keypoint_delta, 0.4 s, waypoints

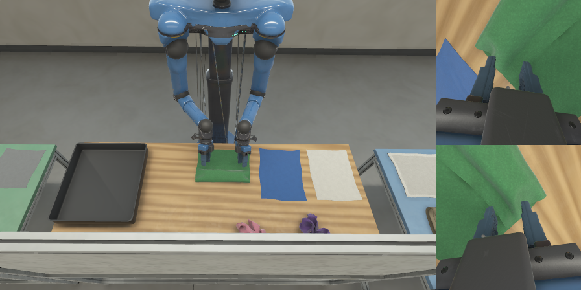R -60 1214 660, -2 85 -53, -44 -48 -76, 38. L 152 1214 653, 1 85 -53, -43 48 76, 37. Base. Camera 1278, 1 84 54, 100 -1 0

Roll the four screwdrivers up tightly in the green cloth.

R512492477504508524476519527 L487493474496508526523518527 B500500500
